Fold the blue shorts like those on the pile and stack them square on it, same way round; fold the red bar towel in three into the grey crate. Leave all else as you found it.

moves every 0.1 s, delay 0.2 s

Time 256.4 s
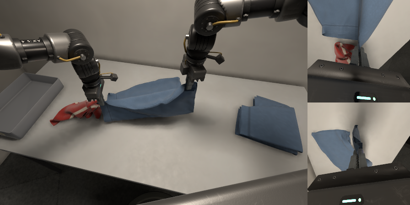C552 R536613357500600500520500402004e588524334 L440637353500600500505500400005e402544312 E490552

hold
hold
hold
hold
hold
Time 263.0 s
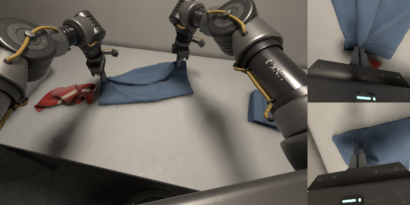C552 R532627412497599515510515402004e549547340 L438631386502600508507508401005e432547318 E490552

R498519516507501500500 L500511510504499500500
R498512510505500500500 L499508506
R499506505 L499503503502500500500
hold
R500500501501501500500
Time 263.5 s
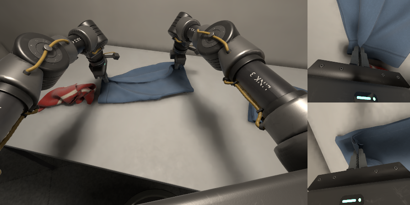C552 R531636419497597524508524403004e546556340 L438636390502599513508513401005e434553318 E490552

hold
R500500500
hold
hold
hold
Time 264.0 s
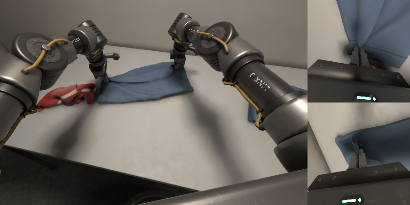C552 R531636419497597525508525403004e545557340 L438636391502599514508513401005e434553318 E490552

hold
R500501501
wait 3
R500500500500500500510 L500500500500500500510
R500500500500500500505 L500500500500500500504
R500500500500500500509 L500500500500500500506
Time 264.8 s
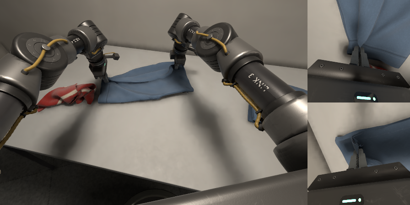C552 R531636419497597525508525403004e545557340 L438636391502599514508513401005e434553318 E490552

L500500500500500500497
hold
R500500500
R500500500500500500507 L501500500500500500507
hold
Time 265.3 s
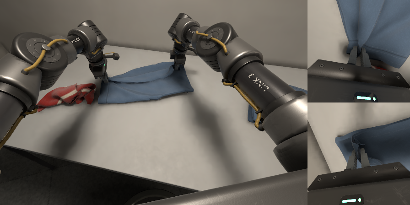C552 R531636419497597525508525403013e545557340 L437636391502599514508513401012e434553318 E490552

L500500500
R500500500
hold
hold
R499499503503500500500 L500499503502500499500
R499498508506500501500 L500498508504500499500
